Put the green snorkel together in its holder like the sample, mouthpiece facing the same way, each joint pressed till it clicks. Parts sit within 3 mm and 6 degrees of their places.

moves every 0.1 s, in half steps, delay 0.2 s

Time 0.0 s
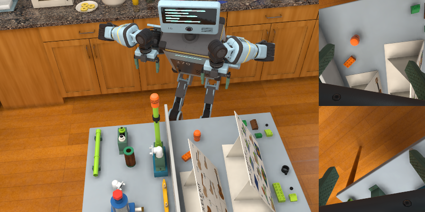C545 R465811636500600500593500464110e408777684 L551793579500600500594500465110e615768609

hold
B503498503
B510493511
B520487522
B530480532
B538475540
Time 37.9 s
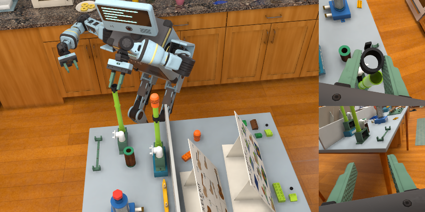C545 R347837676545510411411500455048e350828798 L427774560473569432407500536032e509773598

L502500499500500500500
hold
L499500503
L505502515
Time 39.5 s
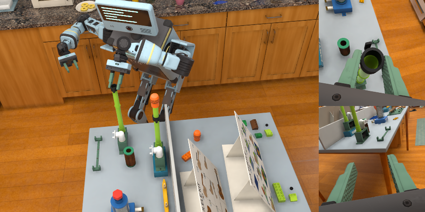C545 R347837676545510411411500455048e350828798 L428780565474569432406500535032e512774598

hold
L500520500500500500490
L500540500500500500490
L499562498502500499490
L499564498500500500500
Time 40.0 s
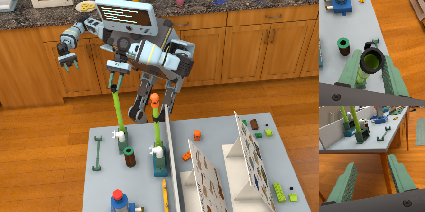C545 R347837676545510411411500455048e350828798 L428782566474568432406500535032e513776597

L500564500
L500564500
L500560500e510520492
L502552499
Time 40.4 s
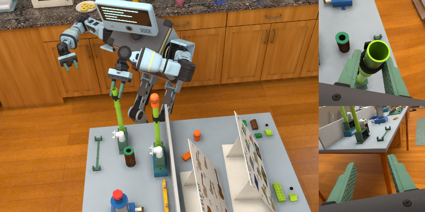C545 R347837676545510411411500455048e350828798 L428796565474568432406500535033e515783594

L500536500
L500524500
L500512500
hold
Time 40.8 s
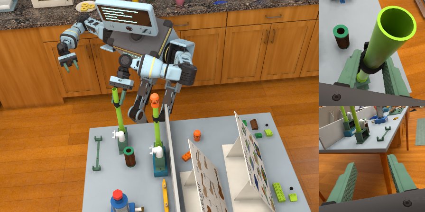C545 R347837676545510411411500455048e350828798 L428806565474568432406500535033e516786593

hold
hold
L500504500
L500502500502500499519
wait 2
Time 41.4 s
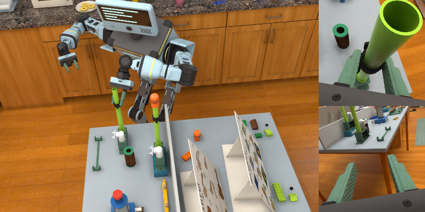C545 R347837676545510411411500455048e350828798 L428806565474568431406500535034e516786593

hold
L501496502
L506482517
L514466533500500500506
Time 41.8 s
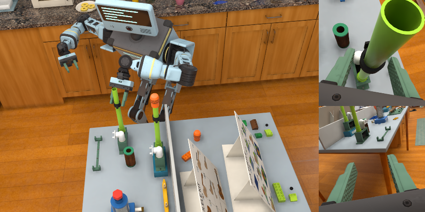C545 R347837676545510411411500455048e350828798 L428807565474569432406500535053e516786593

L524456544
L535460545502498499504
L554486527504496499500
L575518507506494498505
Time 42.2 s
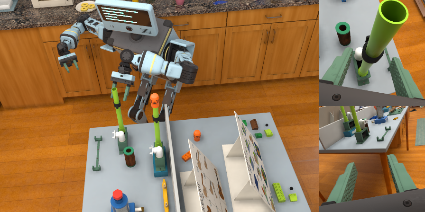C545 R347837676545510411411500455048e350828798 L432799573474569432406500535063e519781595

L589538494508494497500e580526503
L594548490508494497503e590532508
L596550489508494497500
L596550489509494495500
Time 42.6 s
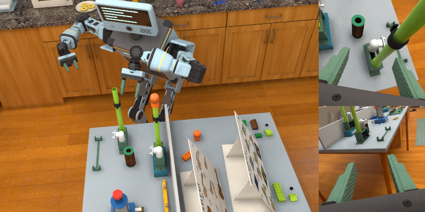C545 R347837676545510411411500455048e350828798 L451805575479572434405500531071e535787596

L596550489509494495500
L596550489508494497500
L596550489506494498500
L595550487506494498500
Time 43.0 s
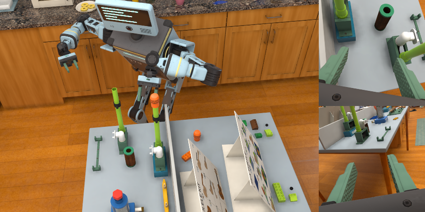C545 R347837676545510411411500455048e350828798 L470815573483576437404500527071e555797602

L595550487506496498500
L593550488506496498500
L594552490506494498500
L591556488506494498500
